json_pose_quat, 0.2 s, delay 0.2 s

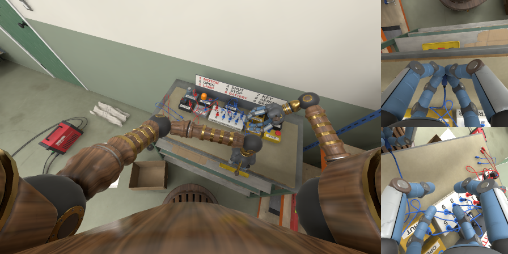R 535 -368 216, 0 71 -70, 100 0 0, 58, tips 0 -39 179, 39 0 179, 0 39 179, -39 0 179. L 331 -294 98, 1 -9 -100, -28 96 -9, 9, tips 0 13 175, 10 0 173, 4 -16 176, -16 4 176. Base. Head 0 60. Camera 102 -7 919, 50 0 -87, 0 -100 0
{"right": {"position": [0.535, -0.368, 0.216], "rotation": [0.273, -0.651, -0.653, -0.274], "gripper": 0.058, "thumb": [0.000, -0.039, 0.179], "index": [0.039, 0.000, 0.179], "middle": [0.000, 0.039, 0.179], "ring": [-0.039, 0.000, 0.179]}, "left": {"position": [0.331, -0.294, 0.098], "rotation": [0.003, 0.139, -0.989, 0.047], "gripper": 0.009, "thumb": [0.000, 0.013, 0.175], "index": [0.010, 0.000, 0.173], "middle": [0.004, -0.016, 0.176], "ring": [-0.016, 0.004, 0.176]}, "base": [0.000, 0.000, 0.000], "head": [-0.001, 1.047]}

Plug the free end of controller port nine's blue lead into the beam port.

{"right": {"position": [0.535, -0.367, 0.216], "rotation": [0.273, -0.652, -0.653, -0.274], "thumb": [0.000, -0.039, 0.178]}, "left": {"position": [0.417, -0.289, 0.145], "rotation": [-0.033, -0.126, -0.967, 0.217], "gripper": 0.000, "thumb": [0.000, 0.012, 0.174], "index": [0.008, 0.000, 0.172], "middle": [0.000, -0.008, 0.171], "ring": [-0.008, 0.000, 0.172]}, "head": [0.001, 1.048]}
